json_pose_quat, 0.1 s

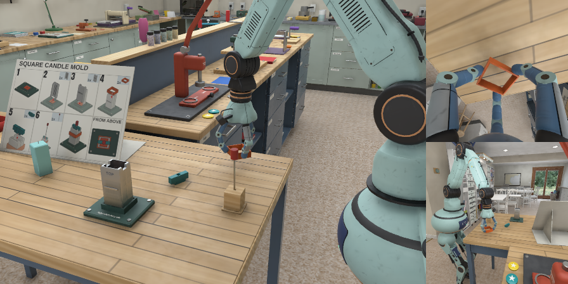R 389 -187 50, 0 0 -100, 68 -73 0, 57, tips 0 -35 146, 33 19 146, -31 18 146. Base. Camera 75 790 507, 35 -85 -39, -93 -38 0
{"arm": {"position": [0.389, -0.187, 0.050], "rotation": [0.000, -0.931, -0.366, 0.001], "gripper": 0.057, "thumb": [0.000, -0.035, 0.146], "index": [0.033, 0.019, 0.146], "middle": [-0.031, 0.018, 0.146]}, "base": [0.000, 0.000, 0.000]}

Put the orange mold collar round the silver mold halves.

{"arm": {"position": [0.415, -0.138, 0.068], "rotation": [0.000, -0.907, -0.422, 0.001], "gripper": 0.042, "thumb": [0.000, -0.028, 0.144], "index": [0.022, 0.013, 0.143], "middle": [-0.019, 0.013, 0.143]}}
